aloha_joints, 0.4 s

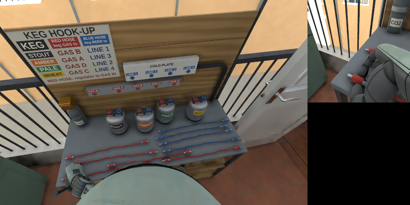R joints -60 0 78 -15 -30 67, 343 481 -1, -13 54 -83, 97 25 1, 14, tips 23 33 128, 23 79 130, 8 52 90, -14 48 79. Torso joints 699. Base. Camera 104 -8 953, 63 -5 -78, -9 -100 0
[-1.055, -0.008, 1.365, -0.270, -0.531, 1.174, 0.12, 0.023, 0.033, 0.128, 0.023, 0.079, 0.130, 0.008, 0.052, 0.090, -0.014, 0.048, 0.079, 0.699, 0.000, 0.000, 0.000]

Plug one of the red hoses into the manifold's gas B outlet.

[-1.045, -0.004, 1.338, -0.233, -0.507, 1.149, 0.05, 0.022, 0.038, 0.128, 0.023, 0.072, 0.130, 0.008, 0.052, 0.090, -0.013, 0.048, 0.081, 0.698, 0.000, 0.000, 0.000]
